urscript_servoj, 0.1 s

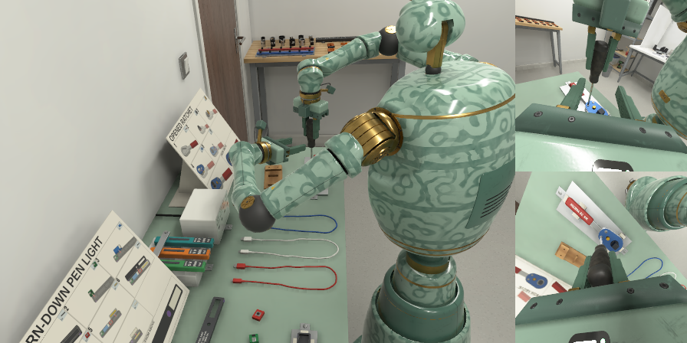R joints 112 -1 -105 82 -99 93 132, 442 65 186, 0 0 -100, -99 -16 0, 29. L joints 37 56 -39 104 156 -68 119, 429 148 182, -1 -98 -17, -100 0 1, 56. Torso joints 349. Base. Camera -564 984 875, 71 -48 -52, -60 -80 -8
servoj([1.9623, -0.0196, -1.8362, 1.4324, -1.7307, 1.6161, 2.3029]) # right
rq_move(188) # right
servoj([0.6386, 0.9778, -0.6880, 1.8204, 2.7215, -1.1936, 2.0821]) # left
rq_move(126) # left
set_torso([0.349])
set_base([0.000, 0.000, 0.0000])

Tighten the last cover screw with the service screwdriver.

servoj([1.9549, -0.0162, -1.8343, 1.4346, -1.7390, 1.6165, 2.4288]) # right
rq_move(254) # right
servoj([0.6396, 0.9771, -0.6884, 1.8192, 2.7216, -1.1943, 2.0829]) # left
set_base([0.000, 0.000, -0.0003])
